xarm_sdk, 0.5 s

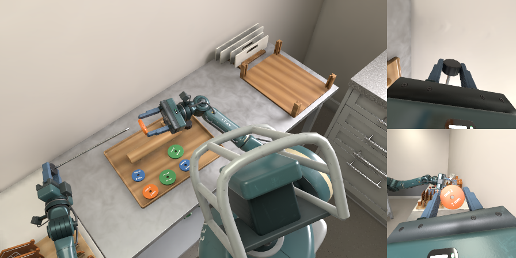R 534 -115 265, 27 95 17, 90 -31 29, 57. L 652 192 229, 91 -40 -7, 16 19 97, 39. Base. Camera -37 241 1148, 41 -41 -81, -73 -68 -2
right.set_servo_cartesian([534.4, -114.9, 265.5, 60.4, -70.3, -167.9])
right.set_gripper_position(439)
left.set_servo_cartesian([651.9, 191.9, 228.7, 94.3, 13.9, 67.4])
left.set_gripper_position(299)
base.move(0.0, 0.0, 0.0)

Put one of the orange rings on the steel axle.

right.set_servo_cartesian([532.9, -105.7, 285.1, 60.3, -68.7, -166.0])
right.set_gripper_position(358)
left.set_servo_cartesian([651.4, 191.7, 229.2, 94.3, 14.0, 67.4])
left.set_gripper_position(212)
base.move(0.0, -0.1, 0.0)
